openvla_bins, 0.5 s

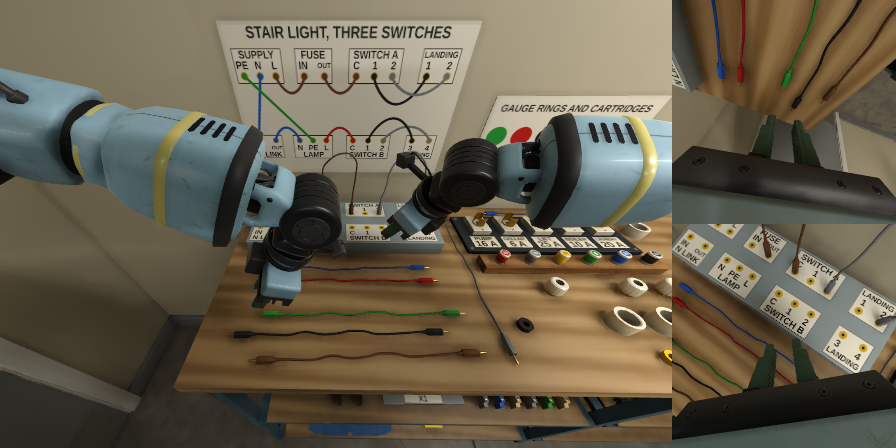R 121 10 499, -30 38 87, 70 -54 47, 23. L -130 119 398, -49 65 58, 13 71 -69, 23. Base. Head 0 42. Camera 464, 0 -74 -67

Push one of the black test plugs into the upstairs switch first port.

158 165 92 110 103 68 54 129 153 126 111 106 179 54 128 128 128 128 128
